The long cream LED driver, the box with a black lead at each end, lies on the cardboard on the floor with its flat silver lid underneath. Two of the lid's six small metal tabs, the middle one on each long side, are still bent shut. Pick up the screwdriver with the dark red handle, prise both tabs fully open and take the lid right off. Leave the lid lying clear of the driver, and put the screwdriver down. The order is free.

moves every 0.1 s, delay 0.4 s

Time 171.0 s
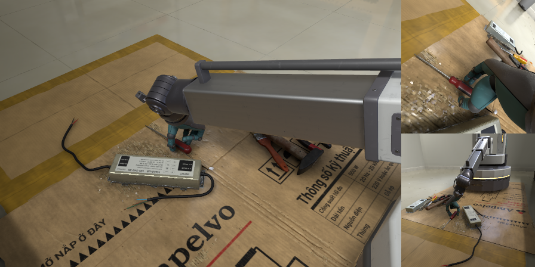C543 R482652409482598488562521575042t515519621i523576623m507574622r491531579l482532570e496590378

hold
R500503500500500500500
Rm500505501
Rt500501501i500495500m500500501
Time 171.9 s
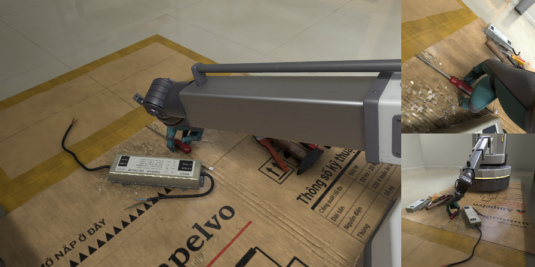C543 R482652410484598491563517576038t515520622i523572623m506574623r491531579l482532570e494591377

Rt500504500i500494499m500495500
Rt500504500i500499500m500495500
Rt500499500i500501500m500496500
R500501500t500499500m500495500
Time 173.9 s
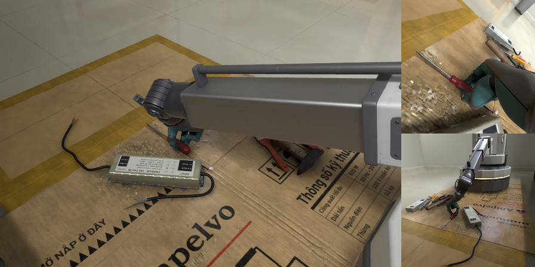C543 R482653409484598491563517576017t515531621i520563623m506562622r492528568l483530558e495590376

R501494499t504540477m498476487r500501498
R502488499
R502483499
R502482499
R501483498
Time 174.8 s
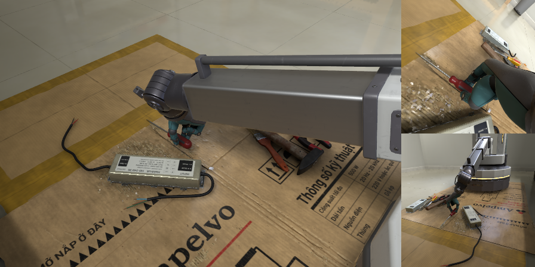C543 R483645409484598491563517576017t515531621i520563623m506562623r492529564l483531556e496583376

hold
R499502500503500498500
R499504499508499496500t503539478m499476486r500500498
R499507498512498494500
R499509497515498492500
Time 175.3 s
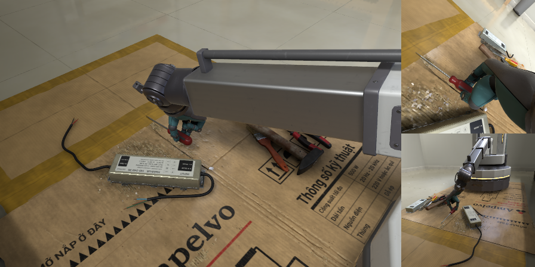C543 R483643408484598491563517576017t515531621i520563623m506562623r492529564l483531556e496581375

R498510497516498491500
R498510497516498491500
R498509497515498493500
R499510498512498495500
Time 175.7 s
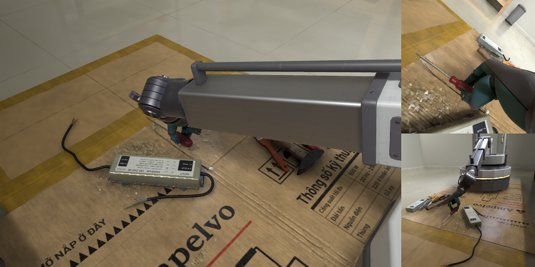C543 R483646408492600506562500579017t514531621i520563623m504562623r492529564l483531556e492587368

R499510499507499497500
R500511500
R500507500
hold
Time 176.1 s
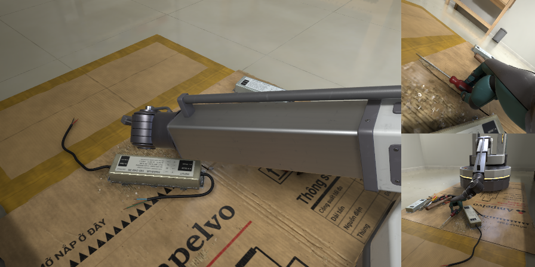C543 R483650408502596526558477578017t514531621i520563623m504562623r492529564l483531556e489598360

hold
hold
Rt501529487i501479493m501483491r500500499
Rt500509497i501495499m500495498r500500499
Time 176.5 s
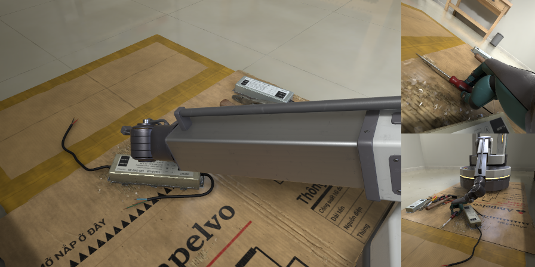C543 R483653408503596528558475578017t514531621i520563623m504562623r492529564l483531556e488602359

R500500500t500499500i499501500m499500500r499500500
Ri498502500m499500500r499500500
Rt501500500m500501500r500500499
Ri499501500r501500500
Rt500498500i499503500m500503500
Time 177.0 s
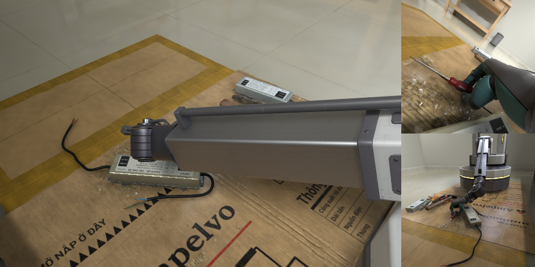C543 R483652408503596528558475578020t513529621i521563623m504563623r492529564l483531556e488601359

Rt501493500i500508500m500507500r500500503l500499504
Ri502508500m501508500r499501506l500500504
Rt501496500i503505500m501505500l499501507
Ri503501500m501502500r499502509l500500505
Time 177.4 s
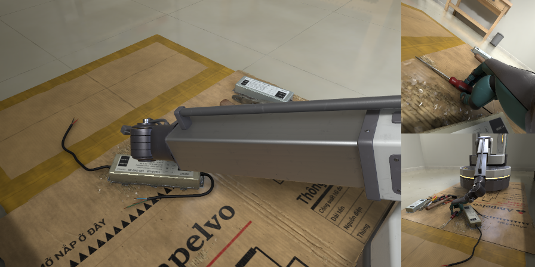C543 R483652408503596528558475578023t514528621i519566623m504565623r493529564l483531556e488602359

Ri502499500m501500500l500501509
Rt500500501i502499500r499502506l500501507
Rr500501503l500501506
hold
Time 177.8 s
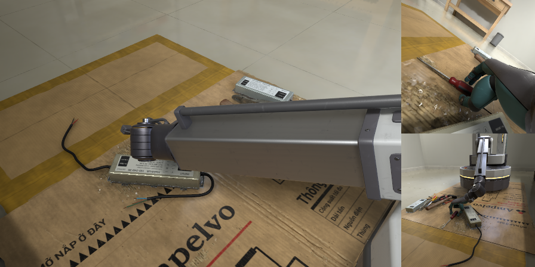C543 R483652408503596528558475578035t515523621i522573623m505572623r492530571l482531562e488602359

hold
R500502501497500501500t501500500
R500502501494500503500
R501501502491501505500
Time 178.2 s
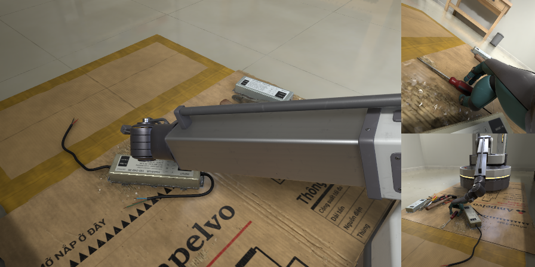C543 R483652408503596528558475578034t515523622i524572623m506572623r492531578l482532570e488602359

R502501502488501507500
R502500503486502508500
R502498502486502508500t499500500
R501497503487501507500
R501499502488501507500
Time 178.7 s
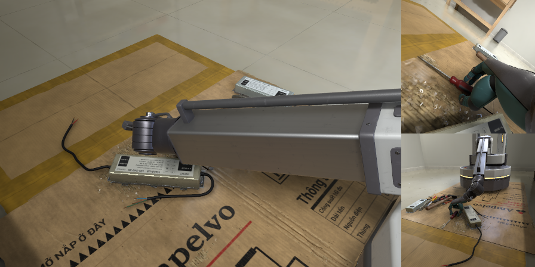C543 R483653408499598519560486579034t516523622i524572623m506572623r492531578l482532570e490597364

R501500502491501505500
R501500501494501503500
R501500501497500502500
hold
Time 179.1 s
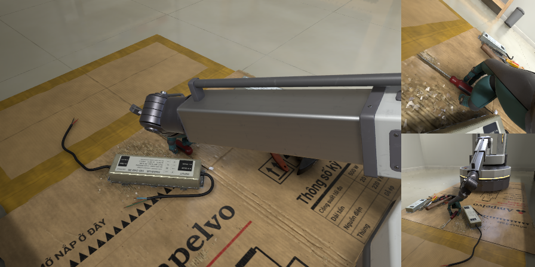C543 R483652408488599500561508579034t515523622i524572623m506572623r492531578l482532570e495591372

R500500500
hold
hold
hold
